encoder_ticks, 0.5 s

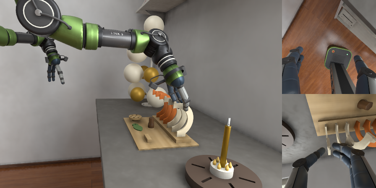R joints 18 8 81 -38 -71 -67, 570 -436 940, 46 -8 -88, 38 92 12, 17, tips 0 -18 146, 12 17 147, -12 17 147. L joints 30 -18 110 41 -102 71, 345 281 946, 11 -1 -99, 14 -99 2, 126, tips 0 75 145, 12 -74 147, -12 -74 147. Torso joints 814. Camera 44 -842 1098, 62 76 -19, 78 -63 5
2251,2143,2964,1613,1236,1286,17,0,-18,146,12,17,147,-12,17,147,2389,1847,3304,2516,887,2861,126,0,75,145,12,-74,147,-12,-74,147,814

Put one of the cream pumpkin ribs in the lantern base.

2251,2143,2964,1613,1235,1286,0,0,-8,146,12,8,147,-12,7,147,2389,1847,3304,2516,887,2861,126,0,75,145,12,-74,147,-12,-74,147,814
